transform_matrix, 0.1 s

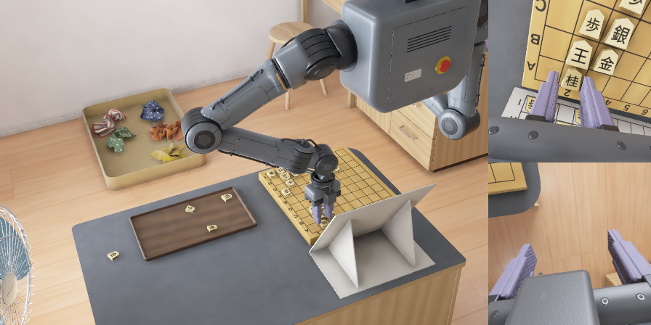R 376 -168 194, 25 21 -95, 97 -3 25, 94. L 28 223 64, -1 0 -100, 5 -100 0, 30. Base. Camera -1150 994 1305, 74 -33 -59, -45 -89 -7
right matrix: -0.022 0.968 0.251 0.376 0.978 -0.031 0.207 -0.168 0.208 0.250 -0.946 0.194; gripper: 0.094
left matrix: 0.999 0.051 -0.006 0.028 0.051 -0.999 -0.002 0.223 -0.006 0.002 -1.000 0.064; gripper: 0.030
base: 0.000 0.000 0.000

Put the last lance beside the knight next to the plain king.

right matrix: -0.022 0.968 0.251 0.376 0.978 -0.031 0.206 -0.168 0.208 0.250 -0.946 0.194
left matrix: 0.999 0.041 0.002 0.041 0.041 -0.999 0.004 0.243 0.002 -0.004 -1.000 0.076; gripper: 0.036
